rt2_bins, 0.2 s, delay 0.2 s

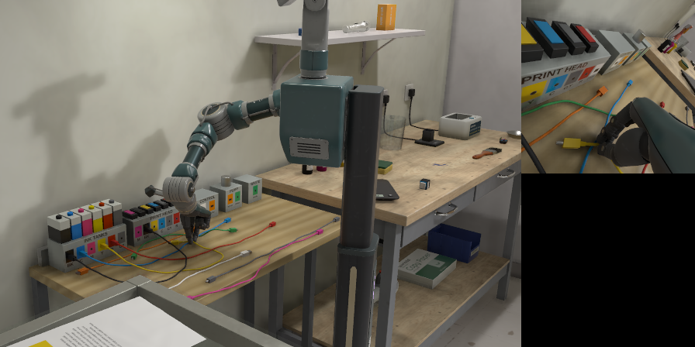R 398 35 21, 1 -3 -100, -6 -100 3, 0, tips 14 38 126, 23 48 125, 8 50 126, -10 43 56, -22 42 51. Base. Camera -288 1610 746, 28 -92 -29, -96 -29 2

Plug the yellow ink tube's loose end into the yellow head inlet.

0 128 128 128 128 128 128 255 128 125 129 128 129 128 128 129 129 128 128 128 128 128 128 128 128 128
